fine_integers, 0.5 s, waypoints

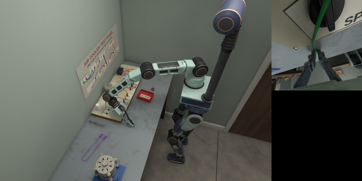R 414 344 23, -69 17 -70, -24 -97 0, 11. Base. Camera 92 1110 1245, 24 -65 -72, -95 -32 -2
41372,34403,2345,-27962,3393,11660,1112,0,0,0

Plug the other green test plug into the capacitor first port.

42163,34506,16294,-30646,4497,3290,2,0,8,0
